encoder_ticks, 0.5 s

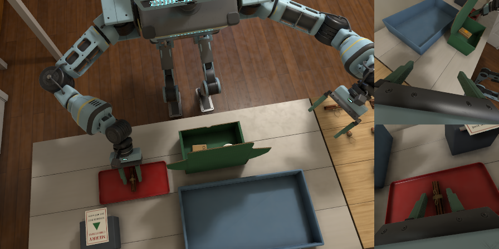R joints 108 58 -81 106 -136 59 58, 651 -312 25, 69 1 -72, 1 -100 0, 47. L joints 102 62 -40 78 -71 87 -49, 604 394 185, 31 -65 -69, -90 -44 0, 110. Torso joints 270. Base. Camera 888 -96 1104, -36 2 -93, 17 99 -4
3273,2710,1128,3255,495,2722,2712,47,3209,2750,1592,2934,1239,3035,1487,110,270,0,0,2048

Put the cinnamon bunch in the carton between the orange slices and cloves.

3267,2709,1127,3253,489,2718,2714,26,3209,2750,1592,2934,1239,3035,1487,110,270,0,0,2048
